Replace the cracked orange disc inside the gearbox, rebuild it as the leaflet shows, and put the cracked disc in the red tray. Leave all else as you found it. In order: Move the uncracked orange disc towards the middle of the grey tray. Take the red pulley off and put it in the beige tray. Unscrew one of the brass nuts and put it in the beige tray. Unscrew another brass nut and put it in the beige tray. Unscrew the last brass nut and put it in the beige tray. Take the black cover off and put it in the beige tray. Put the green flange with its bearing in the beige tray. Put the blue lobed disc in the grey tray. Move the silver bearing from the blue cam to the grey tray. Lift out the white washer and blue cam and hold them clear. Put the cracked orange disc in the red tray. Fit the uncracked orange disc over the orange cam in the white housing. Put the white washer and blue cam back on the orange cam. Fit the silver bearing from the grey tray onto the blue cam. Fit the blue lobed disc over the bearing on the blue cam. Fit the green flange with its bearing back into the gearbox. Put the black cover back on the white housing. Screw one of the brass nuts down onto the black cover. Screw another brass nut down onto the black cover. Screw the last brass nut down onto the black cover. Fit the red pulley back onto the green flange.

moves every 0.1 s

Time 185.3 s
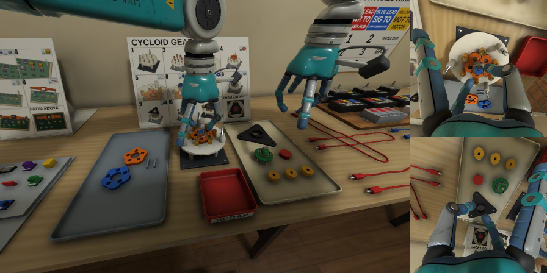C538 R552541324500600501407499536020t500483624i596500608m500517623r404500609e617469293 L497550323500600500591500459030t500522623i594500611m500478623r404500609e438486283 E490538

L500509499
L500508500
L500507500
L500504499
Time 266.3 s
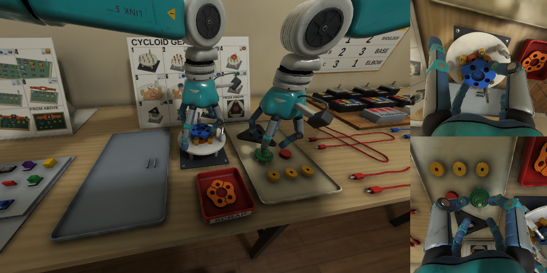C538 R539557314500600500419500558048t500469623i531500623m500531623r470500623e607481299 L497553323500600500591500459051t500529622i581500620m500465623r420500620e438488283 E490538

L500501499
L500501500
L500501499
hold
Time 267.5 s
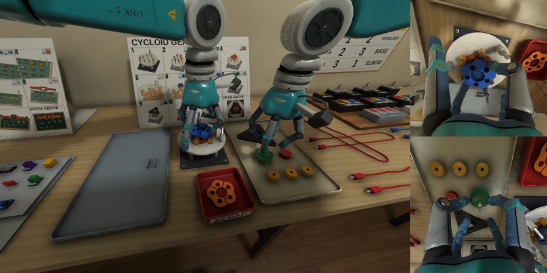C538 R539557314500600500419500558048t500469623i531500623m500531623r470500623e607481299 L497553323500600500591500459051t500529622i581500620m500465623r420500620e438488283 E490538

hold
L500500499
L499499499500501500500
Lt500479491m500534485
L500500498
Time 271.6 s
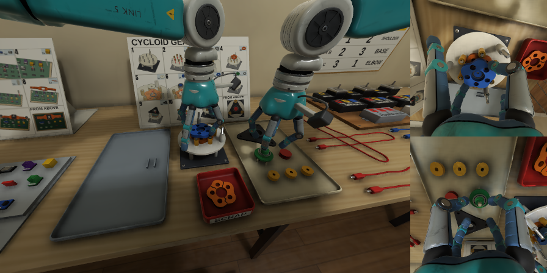C538 R539557314500600500419500558048t500469623i531500623m500531623r470500623e607481299 L497553323500600500591500458051t500530622i582500619m500465623r420500620e438488283 E490538

L498500499500499501500
L498501499
hold
L500499498
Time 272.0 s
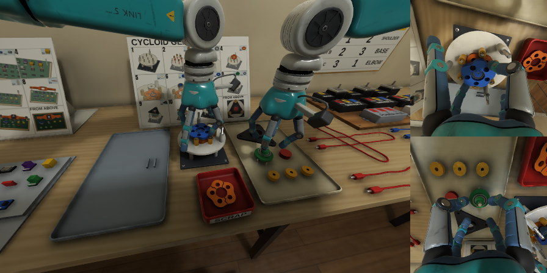C538 R539557314500600500419500558048t500469623i531500623m500531623r470500623e607481299 L497554323499600500591501459051t500530623i582500619m500465623r420500620e437488283 E490538

L501499499
hold
L501499500
hold
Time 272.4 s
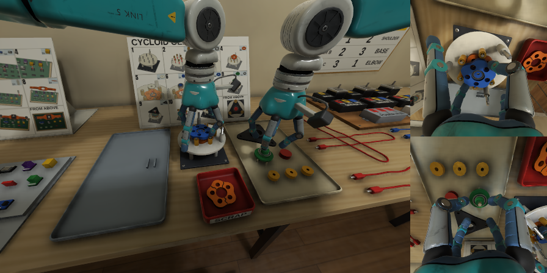C538 R539557314500600500419500558048t500469623i531500623m500531623r470500623e607481299 L497554323499600500591501459051t500530623i583500619m500465623r420500620e438488283 E490538

L500499500
L499499500
L498499499
hold
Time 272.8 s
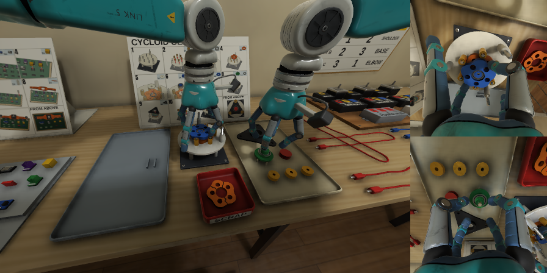C538 R539557314500600500419500558048t500469623i531500623m500531623r470500623e607481299 L497554323499600500591501459051t500530623i583500619m500465623r420500620e438488283 E490538

hold
L500499499
hold
hold
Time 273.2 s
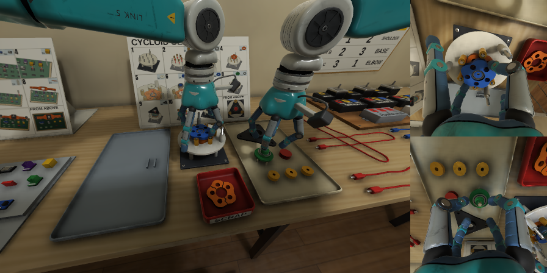C538 R539557314500600500419500558048t500469623i531500623m500531623r470500623e607481299 L497554323499600500591501459051t500530623i583500619m500465623r420500620e438488283 E490538

L500498499
hold
hold
hold
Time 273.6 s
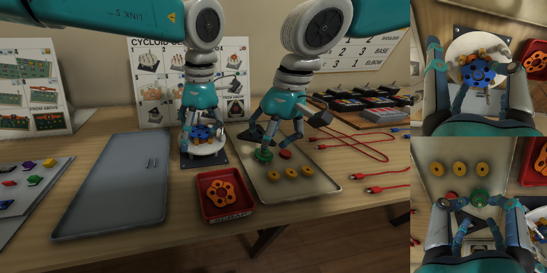C538 R539557314500600500419500558048t500469623i531500623m500531623r470500623e607481299 L497554323499600500591501459051t500530623i583500619m500465623r420500620e438488283 E490538

L500500499
L500502499
hold
L500500499
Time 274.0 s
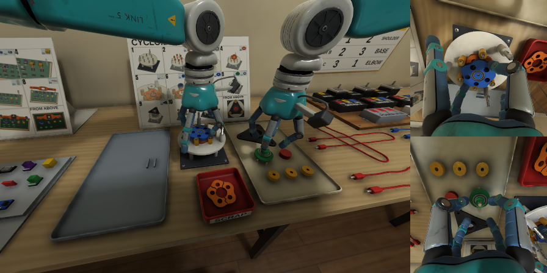C538 R539557314500600500419500558048t500469623i531500623m500531623r470500623e607481299 L497555323499600500591501459051t500530623i583500619m500465623r420500620e438489282 E490538

hold
hold
hold
Lt500488496i501500499m500520494
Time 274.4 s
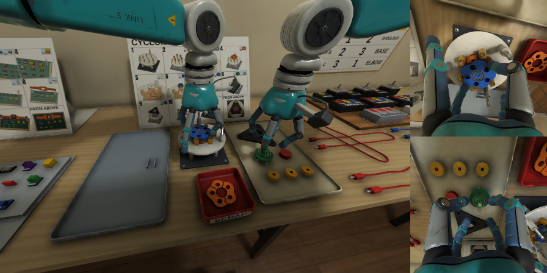C538 R539557314500600500419500558048t500469623i531500623m500531623r470500623e607481299 L497555323499600500591501459052t500530623i583500619m500465623r420500620e438489282 E490538

Lt500499500i501500500m500502500
Lt500501500m500499500
Lt500502500i501500499m500498500
Lt500503500m500497500
Li499500501m500498500
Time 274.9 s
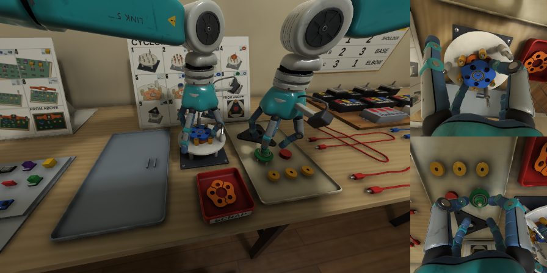C538 R539557314500600500419500558048t500469623i531500623m500531623r470500623e607481299 L497555323499600500591501459057t500533623i583500619m500462623r420500620e438489282 E490538

Li498500502
Li498500501m500501500
L500497499i501500500m500502500
L499494500i501500499
L498489500i502500499
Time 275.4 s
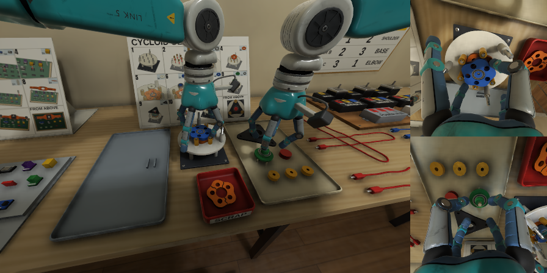C538 R539557314500600500419500558048t500469623i531500623m500531623r470500623e607481299 L496554323499600500591501459059t500534623i582500619m500462623r420500620e438488283 E490538

L499482500t500501500i502500499r499500499
L496477499t500503500i508500495r491500495
L490474496i509500493m500499500r488500492e484490502
L478476492r488500491e472493501
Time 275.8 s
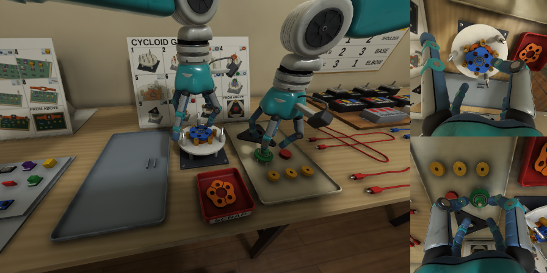C538 R539557314500600500419500559048t500469623i531500623m500531623r470500623e607481299 L494545323499600500591501459060t500537623i588500616m500463623r414500616e433484284 E490538

R500499499 L465486488i506500495r492500494
L456494485i505500496r494500495
L452496483r496500497
L452496483
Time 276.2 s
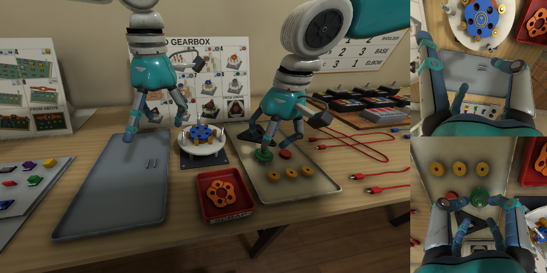C538 R539557314500600500419500558048t500469623i531500623m500531623r470500623e607481299 L474542316499600501591501459062t500537623i591500613m500462623r405500610e413483281 E490538

L452497484i503500497r498500498
L453497484i503500497
L456497485r499500499
L462497487i503500498r498500498
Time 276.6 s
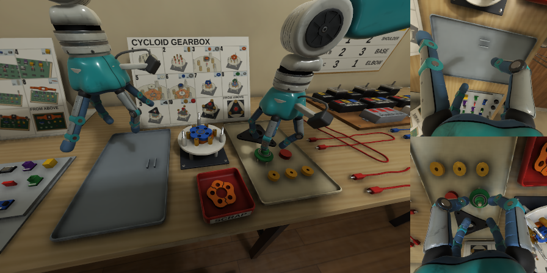C538 R539557314500600500419500558048t500469623i531500623m500531623r470500623e607481299 L453541310499600501591501459062t500537623i591500613m500462623r405500610e394481273 E490538

L469497489
L479497492i503500497
L491498496i504500496
hold
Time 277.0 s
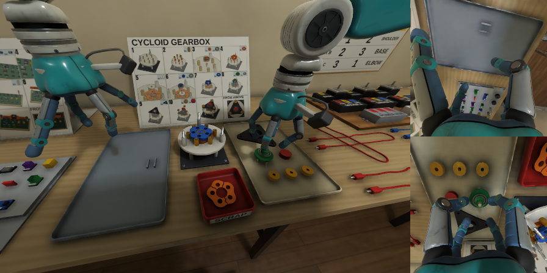C538 R539557314500600500419500558048t500469623i531500623m500531623r470500623e607481299 L446540307499600501591501459062t500537623i594500610m500462623r405500610e385480268 E490538

L500499500
L500499500
R500502498
R499509497
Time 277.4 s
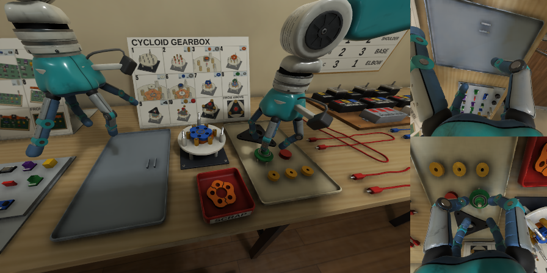C538 R539557314500600500419500558048t500469623i531500623m500531623r470500623e607481299 L446540307499600500591501459062t500537623i596500608m500462623r405500610e386480268 E490538

R499514496
R499514496
R499511498
R500509499
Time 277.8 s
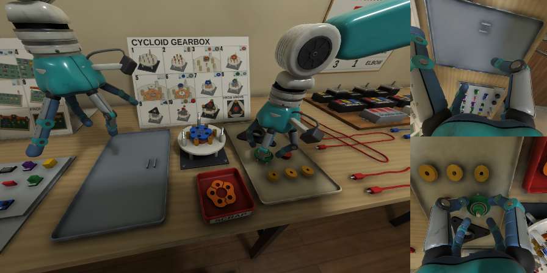C538 R539564313500600500419500558048t500469623i531500623m500531623r470500623e606485299 L446540307499600500591501459062t500537623i596500608m500462623r405500610e386480268 E490538

R501508499
R500506499
R500503499
hold
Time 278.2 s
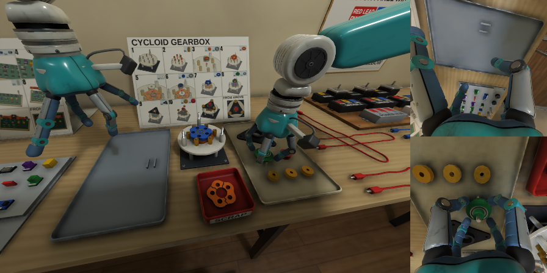C538 R539567313500600500419500558048t500469623i531500623m500531623r470500623e606487299 L446540307499600500591501459062t500537623i596500608m500462623r405500610e386480268 E490538

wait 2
Rt500506500i495500500m500495500r505500500
hold
Rt500506500i494500500m500495500r505500500
Rt500503499i496500499m500496499r503500499
Rt500507497i490500496m500490496r509500497
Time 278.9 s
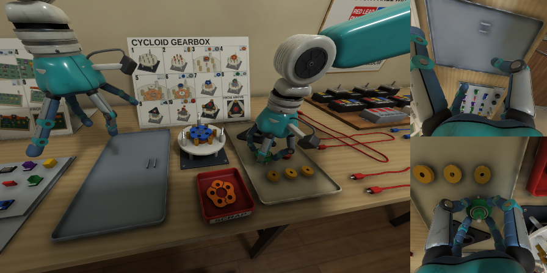C538 R539567313500600500419500558042t500473624i528500624m500528624r472500624e606487299 L446540307499600500591501459062t500537623i596500608m500462623r405500610e386480268 E490538

hold
R500498500m500491497
R500496499t500505499i493500498m500493498r507500498
R500492499i491500497m500492497r508500497
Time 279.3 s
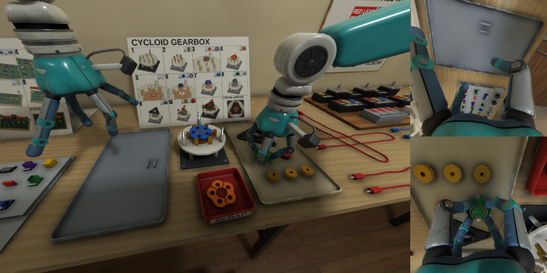C538 R539566313500600500419500558034t500477622i525500622m500524622r475500622e606486299 L446540307499600500591501459062t500537623i596500608m500462623r405500610e386480268 E490538

R500488499t500505498i490500497m500491497r510500497
R500486499t500506497i489500496m500489496r511500496
R500485500t500507497i487500495m500488496r512500495
R500487500t500508497i486500495m500487495r514500495
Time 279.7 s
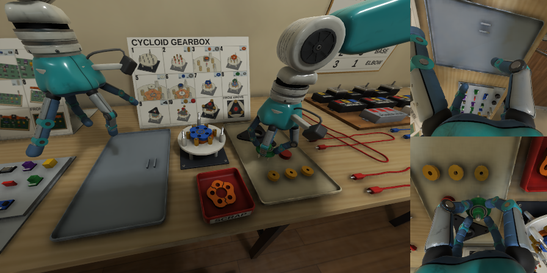C538 R539561313500600501419500558033t500477622i525500622m500524622r475500622e607484299 L446540307499600500591501459062t500537623i596500608m500462623r405500610e386480268 E490538

R500493499t500509496i485500494m500485494r515500494
Rt500510496i483500493m500484493r516500493
Rt500511495i482500492m500483492r517500492
Rr518500492
R498494500
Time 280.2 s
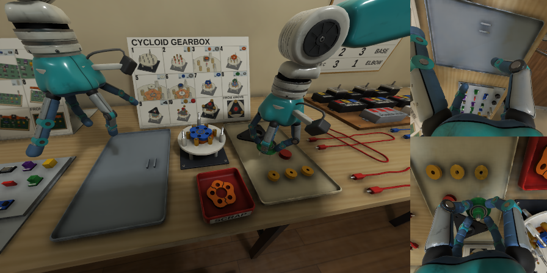C538 R539559313500600500419500559033t500477622i525500623m500524622r476500623e607483299 L446540307499600500591501459062t500537623i596500608m500462623r405500610e386480268 E490538

R494484500
R489474501
R484466503e488482508
R477463505
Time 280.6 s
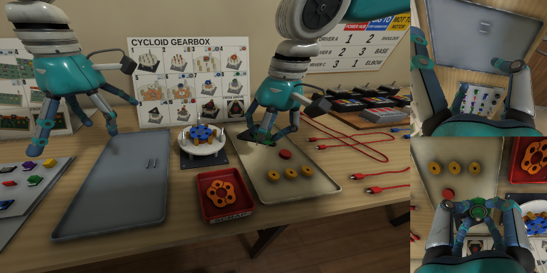C538 R534550314500600500419500559033t500477622i525500623m500524622r476500623e604478301 L446540307499600500591501459062t500537623i596500608m500462623r405500610e386480268 E490538

R468465507
R460473508
R455483510
R453491511
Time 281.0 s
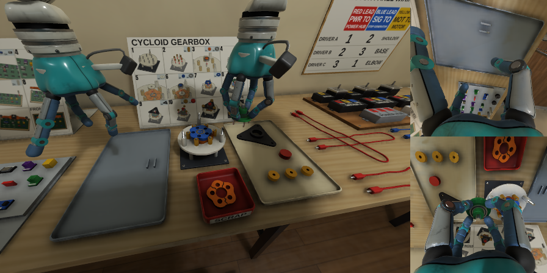C538 R520539317500600500419500559033t500477622i525500623m500524622r476500623e589474307 L446540307499600500591501459062t500537623i596500608m500462623r405500610e386480268 E490538

R455496510
R460500509501500500500
R469506507
R480511504
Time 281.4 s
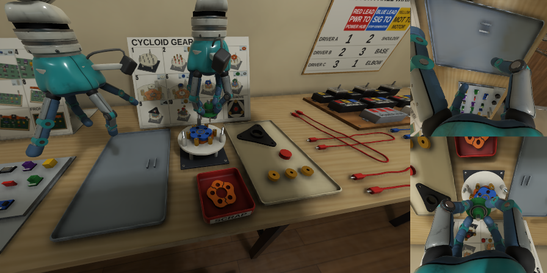C538 R501538322500600500419500559033t500477622i525500623m500524622r476500623e571476309 L446540307499600500591501459062t500537623i596500608m500462623r405500610e386480268 E490538

R490517502
R497516501e496508499
Re498501500
R500500499
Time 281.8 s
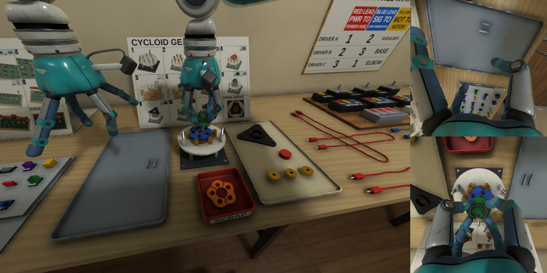C538 R497545323500600500419500559033t500477622i525500623m500524622r476500623e568479309 L446540307499600500591501459062t500537623i596500608m500462623r405500610e386480268 E490538

hold
hold
hold
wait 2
R500495499500522500500
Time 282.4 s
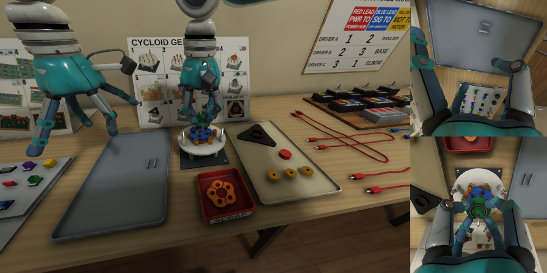C538 R497545323500600501419500559033t500477622i525500623m500524622r476500623e568479309 L446541307499600500591501459062t500537623i596500608m500462623r405500610e386480268 E490538

R501492499500543501500
R501491498500551501500
R501491499500552500500
R500492499500551500500e501498500
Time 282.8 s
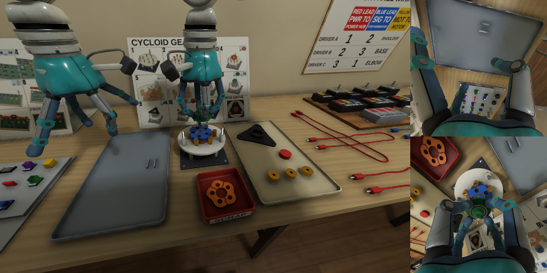C538 R497542323500600500477500597033t500477622i525500623m500524622r476500623e569479309 L446540307499600500591501459062t500537623i596500608m500462623r405500610e386480268 E490538

R500494499500551500500e501498500
R501496499500550500500e501501500
R501501499500546501500e500503500
R500508499500532501500
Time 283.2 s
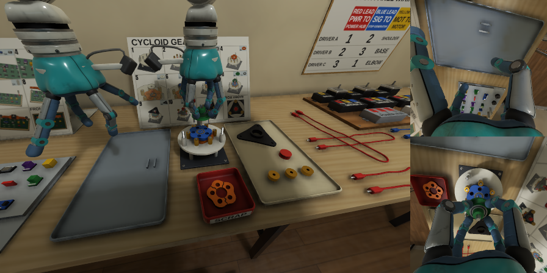C538 R497541323500600500549500587033t500477622i525500623m500524622r476500623e569479309 L446540307499600500591501459062t500537623i596500608m500462623r405500610e386480268 E490538

R500512499500517500500
R500509499500507500500
hold
hold
hold
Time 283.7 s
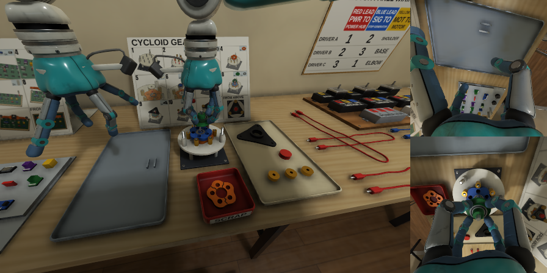C538 R497546323500600500562500579033t500477622i525500623m500524622r476500623e569481308 L446540307499600500591501459062t500537623i596500608m500462623r405500610e386480268 E490538

hold
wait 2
R500503500500501500500
R499508500500502500500
R499509499
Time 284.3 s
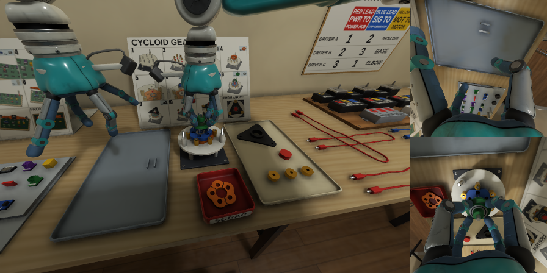C538 R497548323500600500563500578033t500477622i525500623m500524622r476500623e568483308 L446540307499600500591501459062t500537623i596500608m500462623r405500610e386480268 E490538

R499506499
R500504499
R501503499
hold
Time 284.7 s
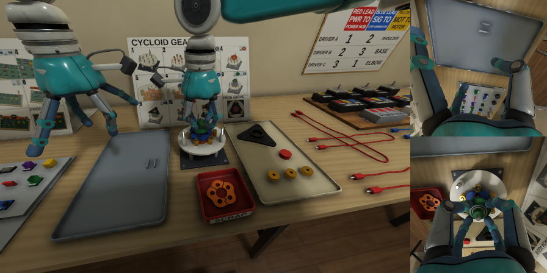C538 R497550323500600500563500578033t500477622i525500623m500524622r476500623e568484308 L446540307499600500591501459062t500537623i596500608m500462623r405500610e386480268 E490538

R500499499
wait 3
R501501500500501500500
R502504500
R502505499500501500500
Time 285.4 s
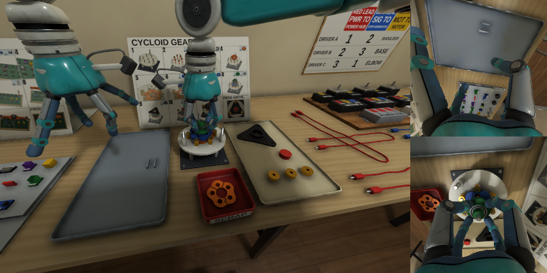C538 R497552323500600500564500577033t500477622i525500623m500524622r476500623e568485308 L446540307499600500591501459062t500537623i596500608m500462623r405500610e386480268 E490538

R501503499
R500501499
hold
hold
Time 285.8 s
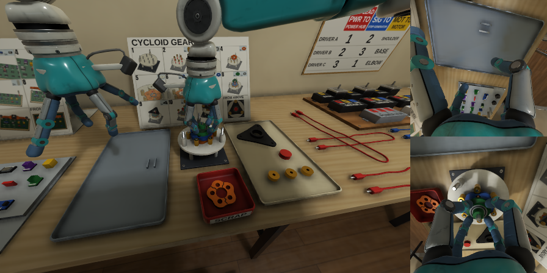C538 R498553323500600500564500577033t500477622i525500623m500524622r476500623e568486308 L446540307499600500591501459062t500537623i596500608m500462623r405500610e386480268 E490538

hold
hold
R500499499
R500501499
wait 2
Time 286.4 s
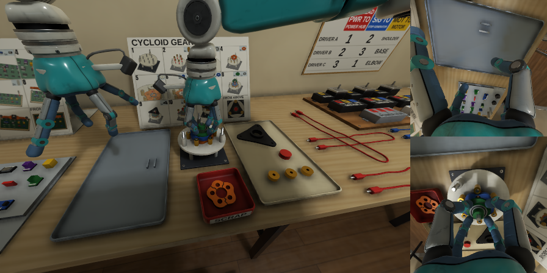C538 R498554323500600500564500577033t500477622i525500623m500524622r476500623e568486308 L446540307499600500591501459062t500537623i596500608m500462623r405500610e386480268 E490538

hold
R500498499
R499498499
hold
R500499500
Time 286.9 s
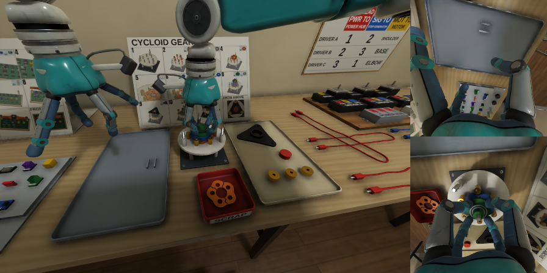C538 R497554323500600500564500577033t500477622i525500623m500524622r476500623e568486308 L446540307499600500591501459062t500537623i596500608m500462623r405500610e386480268 E490538

hold
R500499499
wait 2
Rt500509496i484500493m500485493r516500493
Rt500502498i493500497m500494497r506500497
Rt500493500i505500500m500505500r495500500
Rt500490501i509500501m500509501r491500501
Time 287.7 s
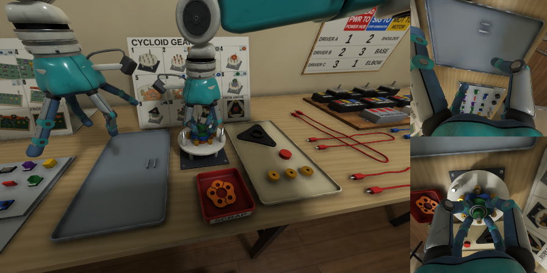C538 R497554323500600500564500577034t500476621i525500622m500524622r475500622e568486308 L446540307499600500591501459062t500537623i596500608m500462623r405500610e386480268 E490538

Rt500489502i510500501m500511501r490500501
Rt500494501i506500501m500507501r494500501
Rt500498500
hold
